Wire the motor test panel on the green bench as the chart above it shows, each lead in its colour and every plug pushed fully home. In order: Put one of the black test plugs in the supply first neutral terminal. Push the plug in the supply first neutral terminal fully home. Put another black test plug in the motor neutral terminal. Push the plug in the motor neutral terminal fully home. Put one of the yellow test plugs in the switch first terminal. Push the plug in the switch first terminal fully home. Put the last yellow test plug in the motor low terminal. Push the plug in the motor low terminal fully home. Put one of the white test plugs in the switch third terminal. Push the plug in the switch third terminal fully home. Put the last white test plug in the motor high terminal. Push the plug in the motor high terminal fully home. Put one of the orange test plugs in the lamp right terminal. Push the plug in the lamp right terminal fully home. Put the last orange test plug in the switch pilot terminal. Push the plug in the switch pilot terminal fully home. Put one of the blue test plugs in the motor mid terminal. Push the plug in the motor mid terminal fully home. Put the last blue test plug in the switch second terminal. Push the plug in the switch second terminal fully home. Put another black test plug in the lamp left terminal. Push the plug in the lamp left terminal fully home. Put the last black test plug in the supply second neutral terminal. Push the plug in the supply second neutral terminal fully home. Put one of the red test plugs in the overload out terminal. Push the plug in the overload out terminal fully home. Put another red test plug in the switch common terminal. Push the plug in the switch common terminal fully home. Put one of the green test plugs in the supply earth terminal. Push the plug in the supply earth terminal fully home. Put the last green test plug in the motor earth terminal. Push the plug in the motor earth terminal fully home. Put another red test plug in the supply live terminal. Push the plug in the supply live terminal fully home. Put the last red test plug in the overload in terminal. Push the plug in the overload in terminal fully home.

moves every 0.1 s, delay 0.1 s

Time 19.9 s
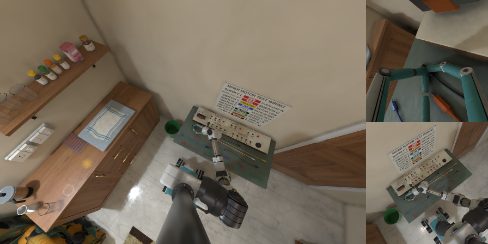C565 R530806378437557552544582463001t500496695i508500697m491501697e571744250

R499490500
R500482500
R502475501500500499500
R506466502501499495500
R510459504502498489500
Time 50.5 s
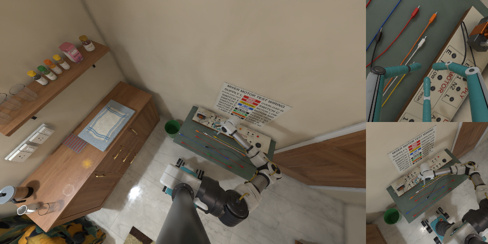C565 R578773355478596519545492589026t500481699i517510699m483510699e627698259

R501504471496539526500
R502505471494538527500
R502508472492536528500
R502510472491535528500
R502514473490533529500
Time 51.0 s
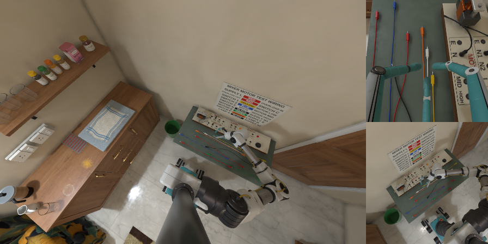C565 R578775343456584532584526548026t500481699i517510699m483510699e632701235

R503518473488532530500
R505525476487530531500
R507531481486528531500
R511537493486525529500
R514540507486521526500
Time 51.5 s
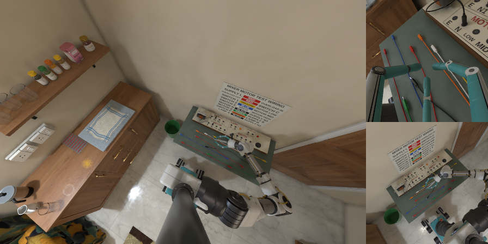C565 R579785334438566542573569499026t500481699i517510699m483510699e632704218

R517537522490514518500
R519530532494508510500
R517520532498503504500
R513512527499501501500
R507506516
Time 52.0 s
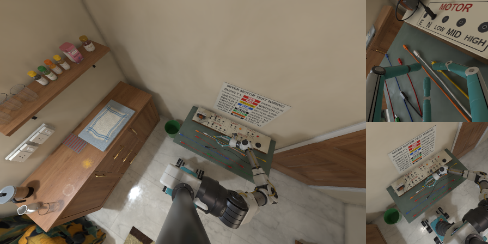C565 R587798344432557546554582479026t500481699i517510699m483510699e624714228

hold
hold
hold
R495504502493502498500e504495509
R491509503486503497500
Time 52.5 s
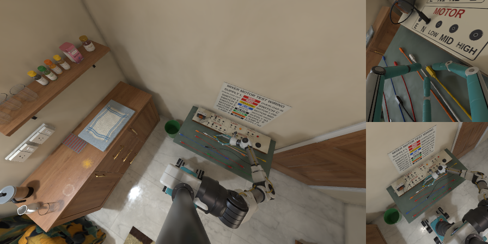C565 R588800347432557546554581478026t500481699i517510699m483510699e622716233

R491511504487503498500
R494511501t500502500i498499500m502499500
R498510499t500506499i493496498m507496498
R499508499t500502500i498499500m501499500
R499505500t500504500i497498500m504499500
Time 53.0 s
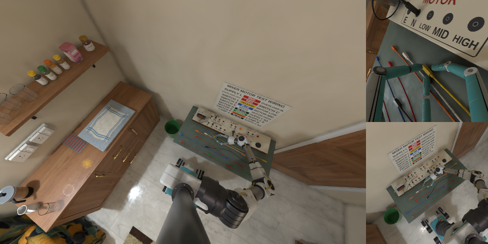C565 R586805348434564540554577466017t500484699i513507699m486506698e623715238

Ri499499501
R498502500t500503500
Rt500506498i492497498m508500499
Rt500515494i481491492m519494493
Rt500516494i480490491m520493492
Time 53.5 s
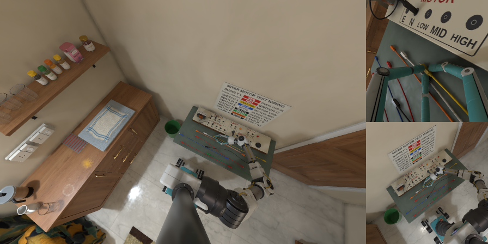C565 R586806348434564540554577466008t500490698i510504698m489502698e622715239

Rt500517493i474487487m527490488
R499499499t500512496i480492492m521493492
R499496499t500513495i478491491m522492491
R499491499500500499500t500513495i477490490m524491490
R500483499500500498500m523491490
R501476498501499496500t500508497i481491491m519493492
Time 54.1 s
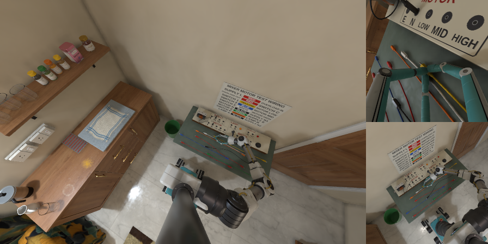C565 R586805348434564540555577466001t500496696i507502698m491501697e622715238

R504469496502498491500
R507465494503496483500
R510462494504493475500
R512462494505491468500
R513466495505489463500i481492492
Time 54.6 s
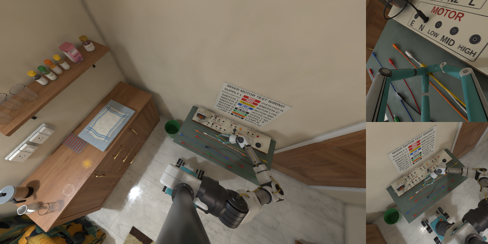C565 R590793346446574539570566471001t500496696i507501698m491501698e630706232

R513470497504487460500
R514474500502486458500t500509496i480491491m520492491
R515478502500486457500t500511496i479490490m522492491
R516481504497486457500t500513495i476488488m525490489e497500527
R518485505495485458500t500515494i473486486m527488487e494501533
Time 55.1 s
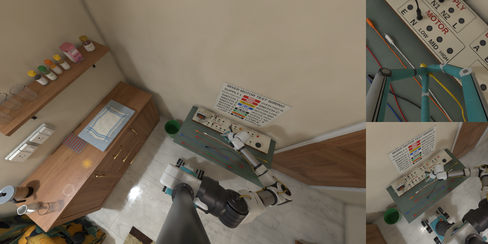C565 R599782345490593536599514491001t500497696i507502698m491501698e633700232

R520488507493485458500e491502537
R523491508491486459500i473487486e488503539
R526496511490488461500e486504539
R529501514489489465500e485504537
R529509515490491471500e486504531
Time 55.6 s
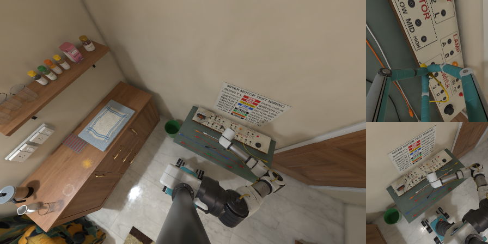C565 R613777348541586530587454515000t500497696i507502698m491501698e629701249

R527515515492494478500
R521520512496497487500
R514521508
R507514503
R502506501
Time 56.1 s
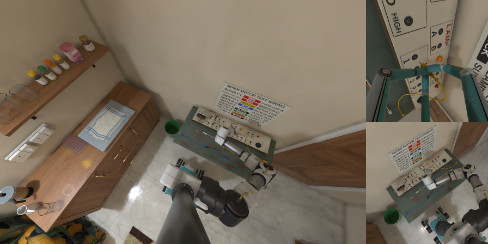C565 R626783353563573526568432528000t500497696i507502698m491501698e624704258

hold
hold
hold
R498504499498500498500
R498508498497500496500
R497509498
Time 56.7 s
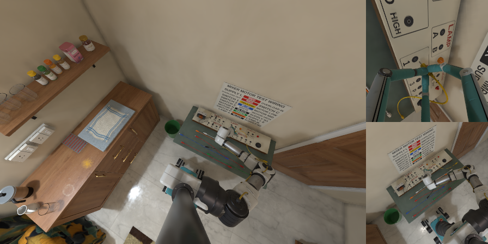C565 R627785354563573526568432528000t500497696i507502698m491501698e623705259

R498507499
R499505499
R499506499
R498506499
R498506499e499500502
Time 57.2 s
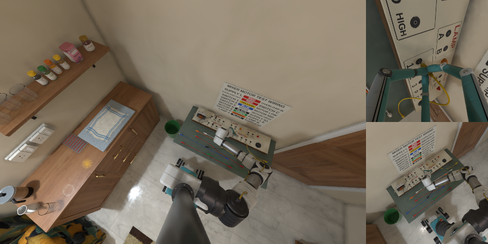C565 R627789353565572524566431530000t500497696i507502698m491501698e621707260

R498505499
R499505499t500514494
R499505499
hold
R498502499
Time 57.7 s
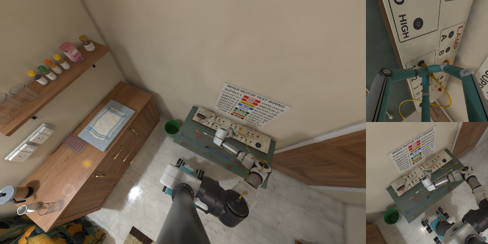C565 R627791353565572524565430529000t500498695i507503698m491502698e620707261

hold
hold
R498501499t500511495i476487488m525489488
R499500499t500501500i488494495m513495495
Rt500489503i502502500m500503500
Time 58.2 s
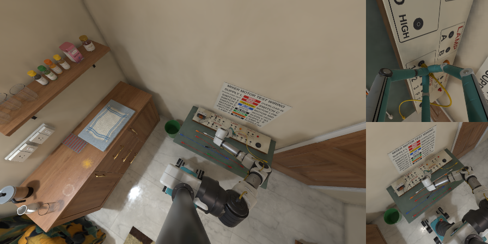C565 R627791353565572525565430529000t500498695i507503698m491502698e621707261

Rt500485505i507505502m495506502
Rt500488503i507506502m494507502
R499499500499500501500i507506502m494507502
R501497501497500508500t500499500i502502500m498502500
R503495502495500516500
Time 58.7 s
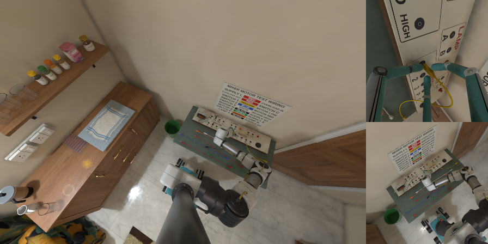C565 R627791353564573524566431530021t500484699i515509700m485510700e620707261

R507493502493500524500i499499500m501498500
R508492503491500529500i499499500
R509492503490500532500
R508492504490500533500
R508493504491500531500e507481508
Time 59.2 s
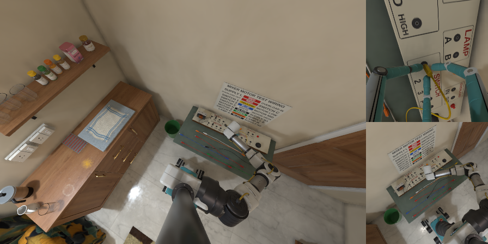C565 R628791353531594513587466537020t500484699i514508699m486508700e627700258

R505494503493500526500t500503500i498499500m503498500e503485512
R502496502495500517500t500505500i496498500m505497500
Rt500505500i496498500m505497500
R498499499t500505500i496497500m505497500
Rt500505500i496497500m505497500
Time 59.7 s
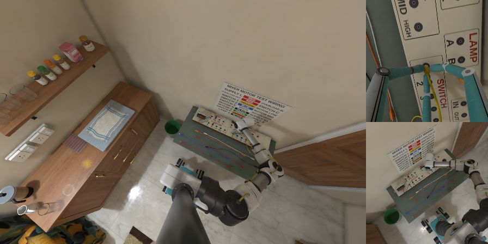C565 R628790354503600505592496538011t500489700i511506699m490505700e628694261

Rt500501500i496497500m501500499
Rt500505498i494497498m507496497
Rt500513494i484491492m518490491
Rt500516493i481489490m522487490
hold
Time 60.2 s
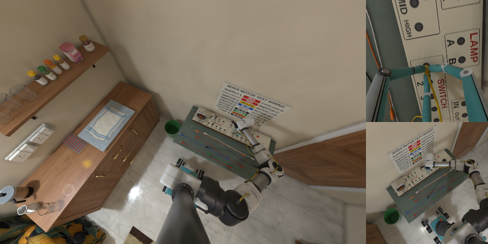C565 R628790354503600505592496538006t500491699i508505699m492505700e628694261

Rt500514495
R498499500
R498500500
R499501500
R499502500
R499503499t500516494i479488490m523486489
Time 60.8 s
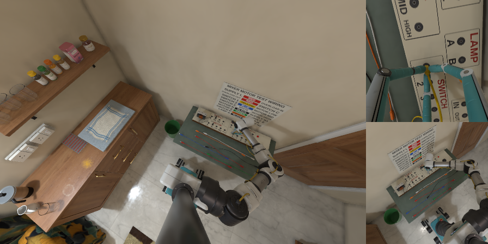C565 R628790354503600505592496538006t500491699i508505699m492505699e628694261

R499505498t500518492i476486488m525484487
R499506498t500520492i474485487m528483486
R499508497
R498509497m527483486
R498511496
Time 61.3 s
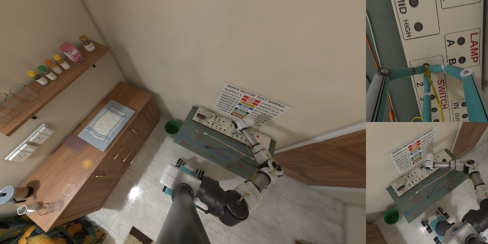C565 R629791354503600505592495538005t500492698i508505699m492505699e628695262

R499513496
R499514496
R499513497
R499514497
R499514497
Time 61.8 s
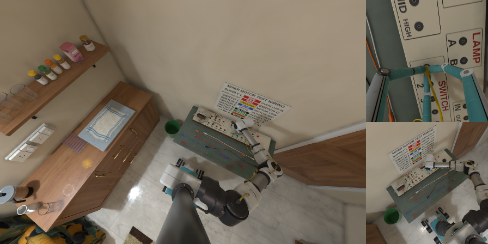C565 R629793355503600506592495538005t500492698i508505698m492505699e628695262

hold
hold
hold
R499506498t500515494i481488491m521488490
R499500499t500505498i493496497m507496497
R499499499t500499500i500500501m499500500
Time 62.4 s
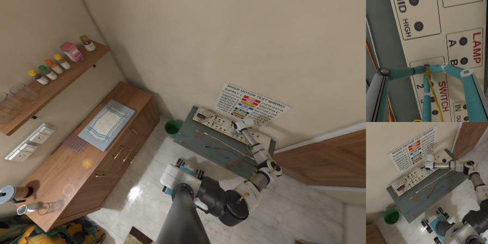C565 R630793355503600505592495538005t500492698i508505698m492505699e628696263

R499498499t500499500i501501500m499500500
R499491498t500499500i501501500m499501500
R500482497500499500500t500498500i502501499m499501500
R502470495501497500500t500494500i504502500m494503500
R505464491501493499500t500490500i507504500m492504500e515482485
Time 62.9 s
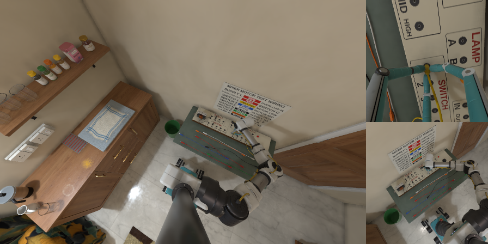C565 R629791353503600505592496538011t500488698i511507699m490506699e628695261

R508466486503483498500t500492501i506503501e518481478
R512472483505472497500t500496501e519482470
R514481480506464496500e518484464
R516487479507459494500e517485462
R515492479507457492500
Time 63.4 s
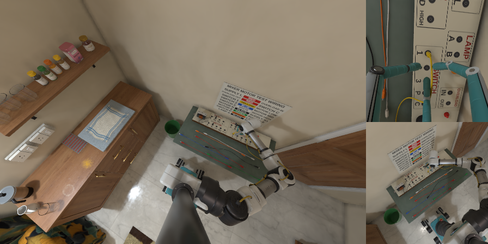C565 R633778348504599511576490564028t500479699i517510700m482510699e636687250

R514496480507457491500
R512499482507457490500
R511501484507457489500
R510502485507456487500
R509503485507457486500
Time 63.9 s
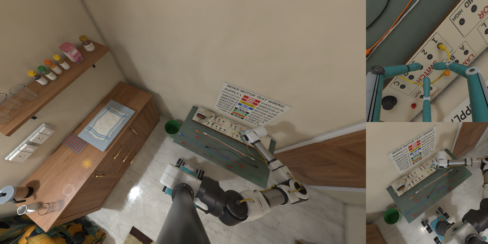C565 R640776341505597525519474595028t500479699i517510700m482510699e640682234

R508503486506457484500
R508502487506458483500e503491473
R507503487506458482500e503489476
R508504487507458481500
R508504487506459480500
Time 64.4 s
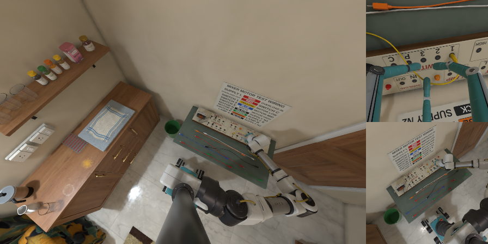C565 R644778336507592539451470581028t500479699i517510700m482510699e642679222

R508504488506460478500
R507505488506461477500
R507506488506461476500
R507506488506462475500
R507506488506462474500
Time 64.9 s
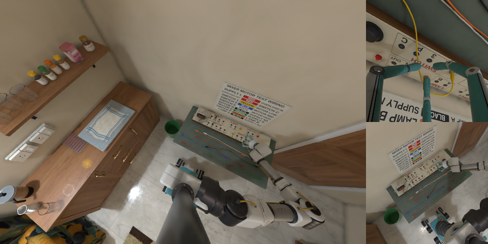C565 R648780332509585552406490533028t500479699i517510700m482510699e642676213

R507506488505463472500
R508506487505464471500
R508507487505466471500
R508508487506467471500
R507508488505470473500
